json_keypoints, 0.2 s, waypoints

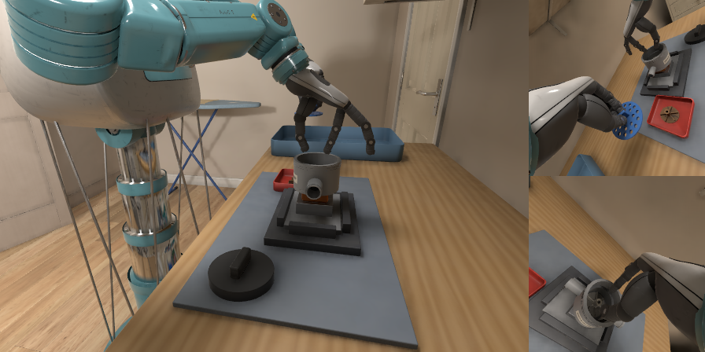R 475 -104 160, 0 0 -100, 100 1 0, 62, tips 16 13 122, 16 53 126, 5 127 121. L 424 145 200, 9 -7 -99, -79 60 -12, 1, tips 15 -38 124, 21 -54 125, 4 -54 125. Base. Camera 488 -627 298, -22 91 -35, 97 23 -2
{"right": {"points": [474.6, -104.3, 280.0, 433.5, -104.2, 160.0, 515.7, -103.6, 160.0], "thumb": [15.7, 12.7, 122.2], "index": [16.4, 53.3, 125.8], "middle": [4.5, 126.6, 120.7]}, "left": {"points": [412.6, 153.5, 319.0, 416.0, 151.2, 198.7, 432.1, 138.8, 201.1], "thumb": [14.7, -38.4, 124.2], "index": [21.0, -53.9, 125.0], "middle": [3.9, -53.9, 125.3]}, "base": [0.0, 0.0, 0.000]}

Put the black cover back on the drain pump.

{"right": {"points": [468.7, -116.4, 283.5, 427.3, -116.8, 163.5, 510.1, -115.1, 163.5], "thumb": [15.5, 12.3, 122.8], "index": [15.9, 53.6, 126.0]}, "left": {"points": [413.1, 152.9, 319.0, 416.6, 150.4, 198.7, 432.4, 138.3, 201.0], "thumb": [16.8, -57.6, 117.0], "index": [20.0, -41.0, 119.2], "middle": [4.5, -47.2, 122.1]}, "base": [0.1, 0.0, 0.000]}
